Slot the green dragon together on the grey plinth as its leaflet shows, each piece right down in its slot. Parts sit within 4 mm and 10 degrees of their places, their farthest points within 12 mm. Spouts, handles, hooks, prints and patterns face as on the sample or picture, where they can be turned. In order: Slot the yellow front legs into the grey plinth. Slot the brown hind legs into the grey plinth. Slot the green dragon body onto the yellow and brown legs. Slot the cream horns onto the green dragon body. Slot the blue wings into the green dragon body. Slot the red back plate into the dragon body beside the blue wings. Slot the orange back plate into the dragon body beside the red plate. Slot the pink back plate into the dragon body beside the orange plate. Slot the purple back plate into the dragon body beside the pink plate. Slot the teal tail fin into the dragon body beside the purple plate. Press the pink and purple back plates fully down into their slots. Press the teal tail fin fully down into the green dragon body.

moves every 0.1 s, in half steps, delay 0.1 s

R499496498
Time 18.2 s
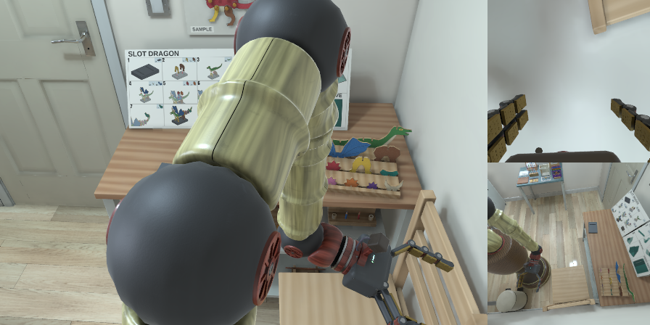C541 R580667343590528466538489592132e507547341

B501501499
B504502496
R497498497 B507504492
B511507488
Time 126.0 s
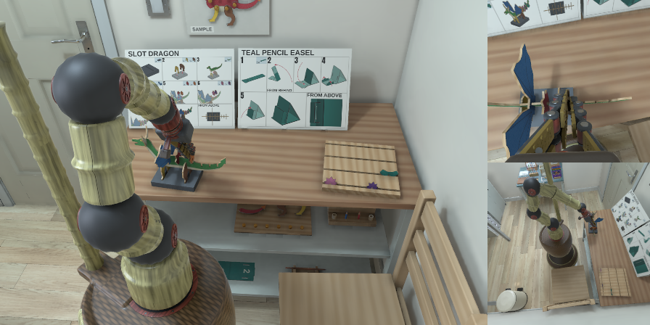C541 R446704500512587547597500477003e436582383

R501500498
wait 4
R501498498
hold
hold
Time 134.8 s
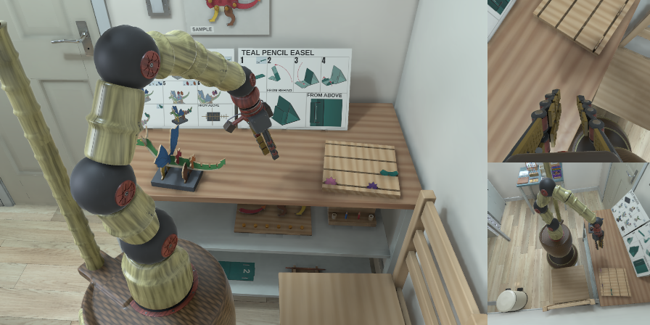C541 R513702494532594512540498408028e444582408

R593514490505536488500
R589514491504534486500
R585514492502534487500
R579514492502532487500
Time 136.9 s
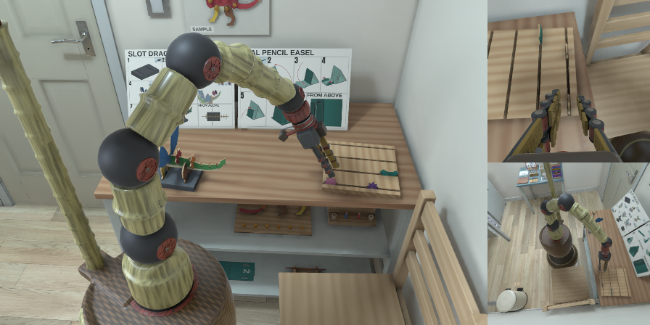C541 R556719491548587490481500402028e468596433

R498524499502500499472
R499514498
R499508498
hold
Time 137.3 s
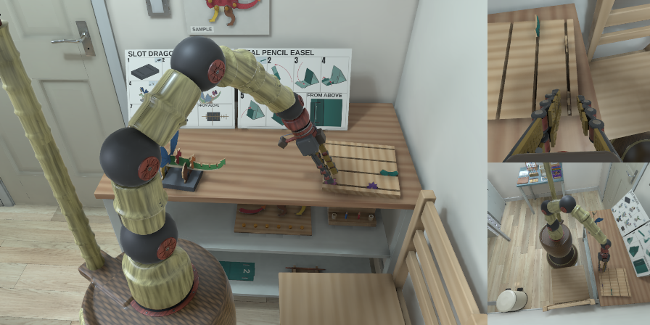C541 R556725491548587491481500402028e470599435

hold
hold
R499498498
hold
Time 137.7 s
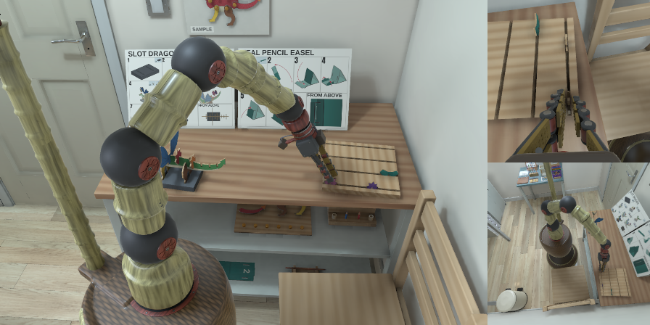C541 R556725491548587491481500402007e470599435

hold
hold
hold
R499488498
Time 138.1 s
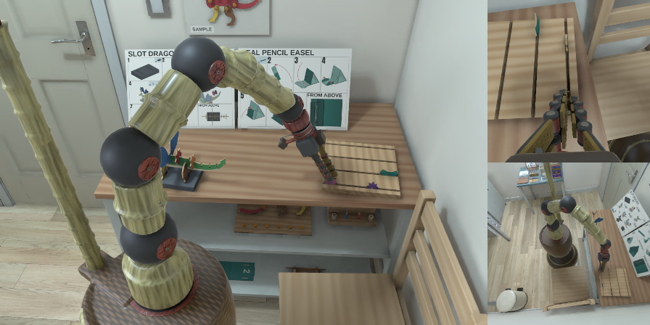C541 R556725491548587491481500402003e470599435

R497476497500498500500
R489460499500494500500
R473452499501488502500
R449448502501478504500
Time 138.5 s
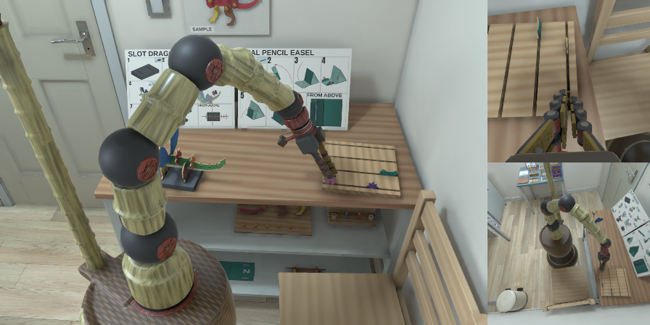C541 R555720491549587492484500401003e466595431

R426446504501470504500
R414452506500466508500
R412458504499462513500
R414462506498462513500
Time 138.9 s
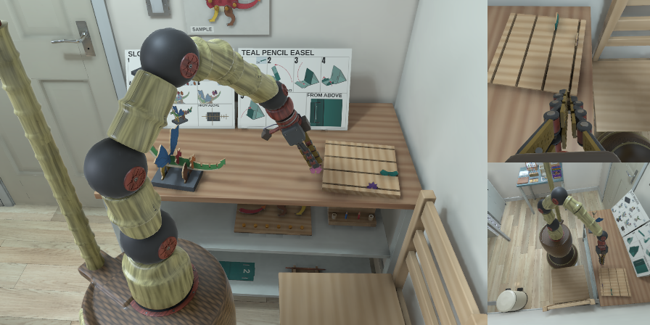C541 R541711492547588502503501400003e457589423

R416464505496462514500
R414466506496462514500
R412468504498462513500
R410468505497462511500
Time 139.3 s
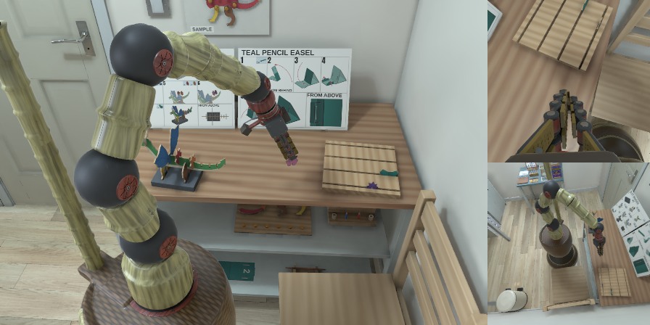C541 R521703493536592513534500406003e446582410

R410466505496462509500
R410468505499462504500
R412470504501462502500
R414472504504462499500
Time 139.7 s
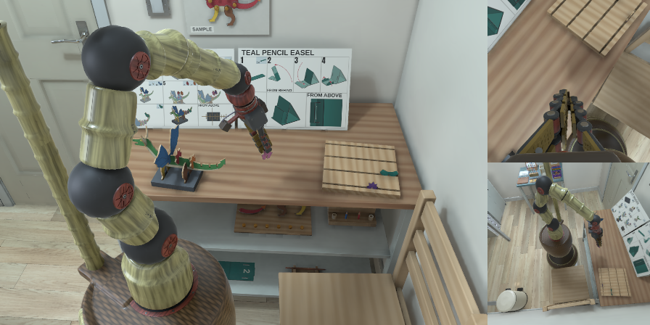C541 R504697494529594519555500417003e440579402

R418474505505464496500
R422480504507466496500
R426482504507466496500
R428486504509466495500
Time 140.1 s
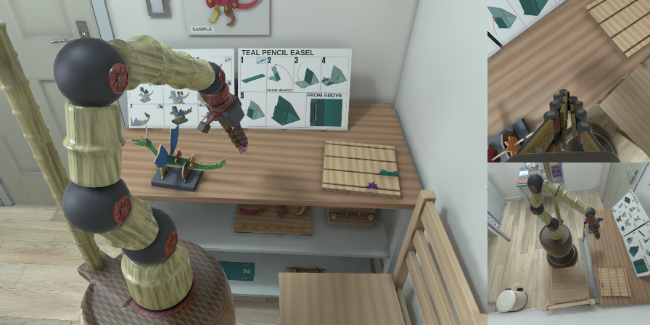C541 R486692495526592529575500434003e434579390

R430488503509468495500
R433492505508470498500
R435498504508472498500
R437506504506472498500
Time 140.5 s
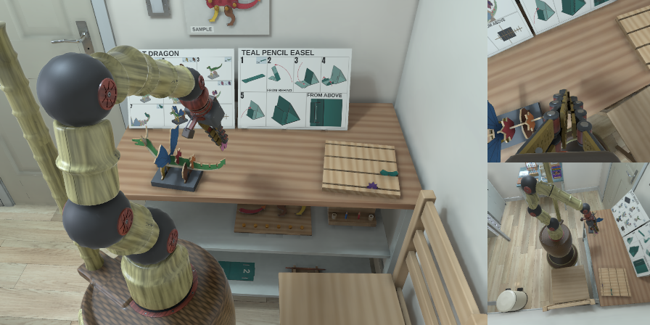C541 R471690496522589540588500453003e432580379

R440514503506474500500
R447526503504476501500
R454536501502480501500
R468542499501486502500
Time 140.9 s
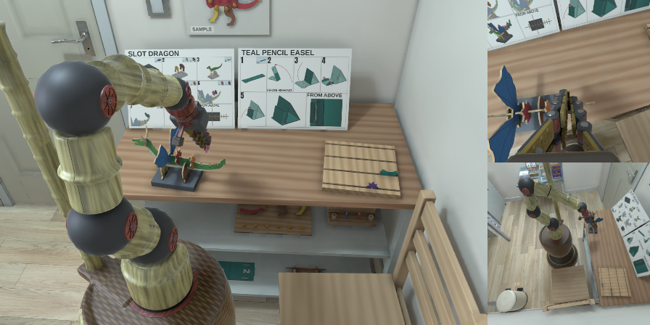C541 R457695498514587548596500472003e434581377

R481542499501492502500
R491534498
R497522497
hold
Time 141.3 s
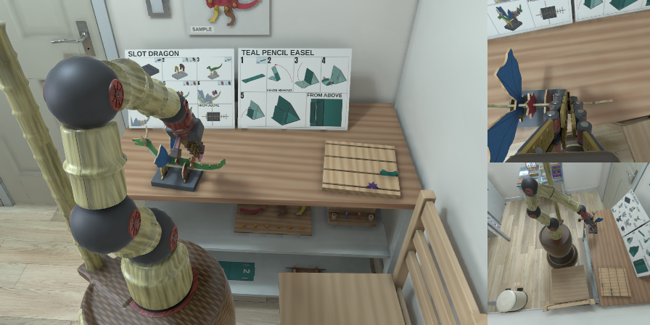C541 R454703498511587548597501477003e434581381

R501500498
hold
hold
R499504498
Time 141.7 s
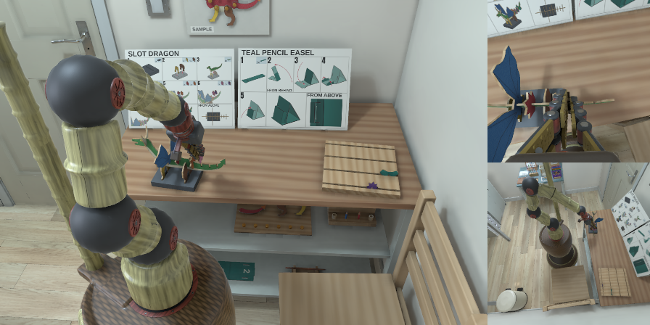C541 R454704498511587548597501477003e434581382

R498512499
R498512499
R499508498
R501506498
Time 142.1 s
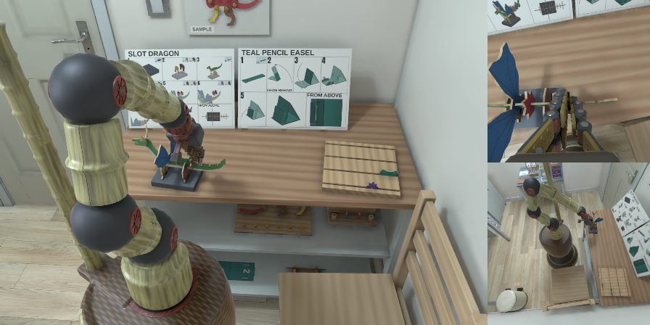C541 R453706498511587548597501477003e435582383

R501504498
hold
R499500498
hold
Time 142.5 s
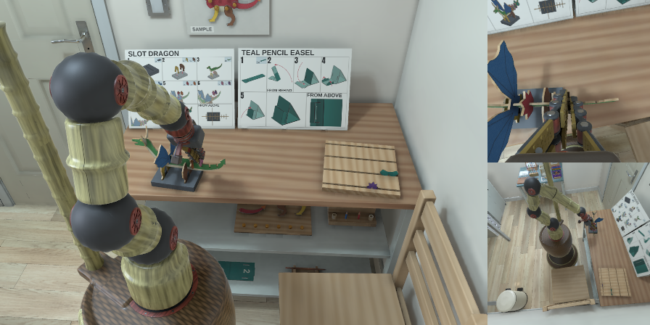C541 R454708498511587548597501477003e435582384

hold
R499496498500500500510
R499496498500500500504
hold
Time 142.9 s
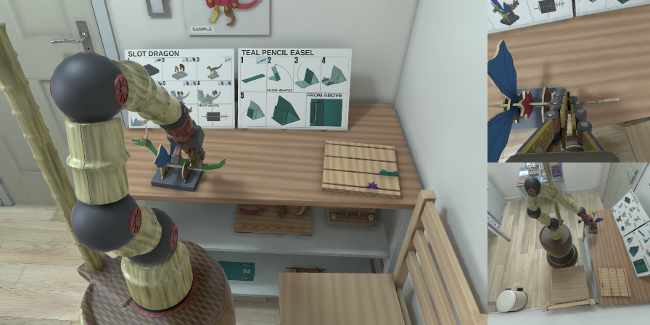C541 R454708498511587548597500476003e435582385

hold
hold
hold
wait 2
R501486496
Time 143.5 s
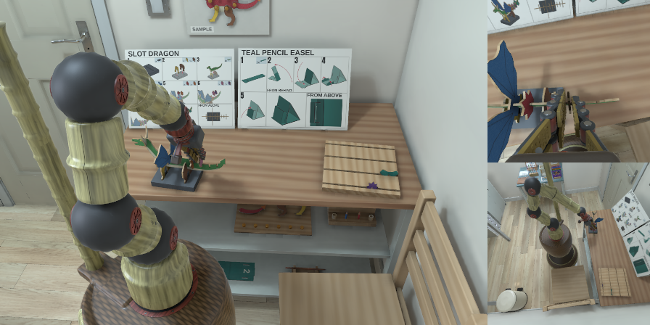C541 R453708498511587548597500477010e435582385

R501474496
R503462497
R510458499500502500500
R536462496500512500500
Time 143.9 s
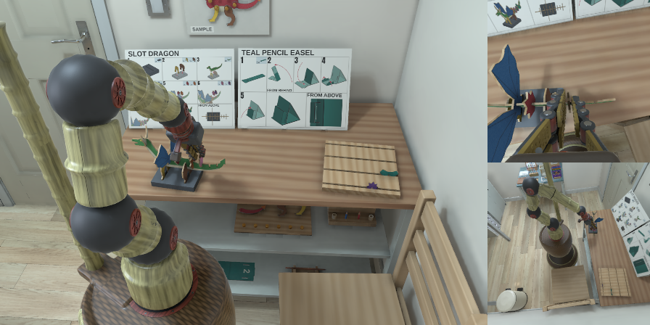C541 R454703498511587548597501477010e434581381

R562474493498522501518
R588486489496528501500
R604494487492534502500
R613498486490536503500
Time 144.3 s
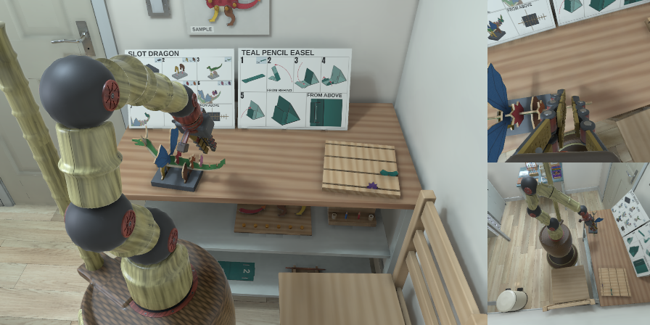C541 R465698497517588545593501464010e433581381

R612502485491538505500
R612504485491538505500
R612506485491538505500
R612508485491538505500
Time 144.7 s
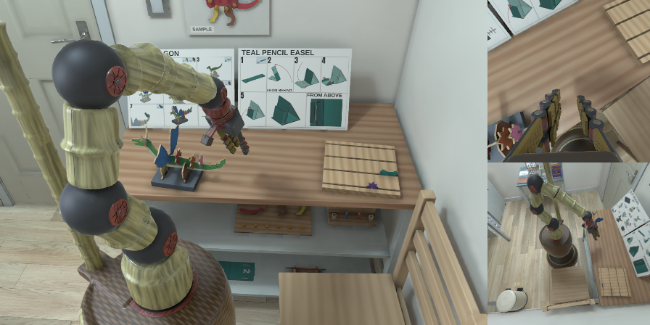C541 R489699495523591534581502441028e435579392

R612508485491538505500
R612508485494538502500
R613510486498538499500
R610510485499536498500
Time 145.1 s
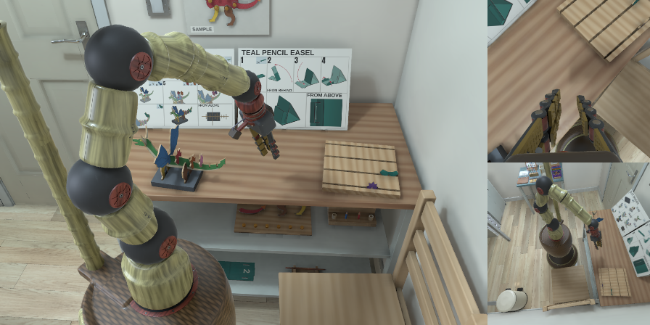C541 R513701492526594522562501421028e443580405

R611510487501536496500
R613510486502538491500
R611512487503538489500
R608510486502536487500
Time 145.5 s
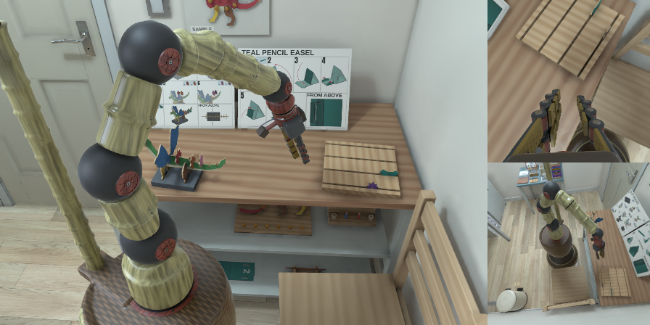C541 R536703490532594514539501408028e454583415

R606510486502534487500
R601510488502534487500
R597512489502532487500
R591512491501530487500
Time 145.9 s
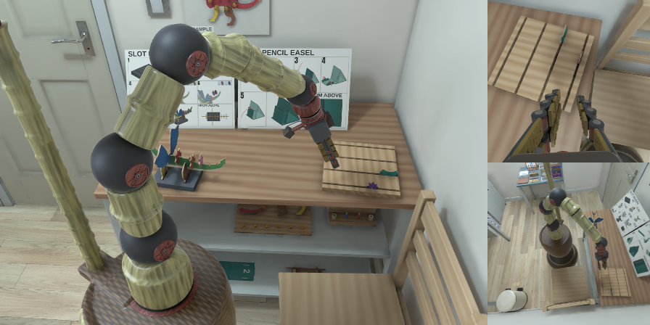C541 R561707487543590505511500401028e468589424

R587514490501528487500
R578514490499526490500
R570516490500524494500
R560518493501520496500
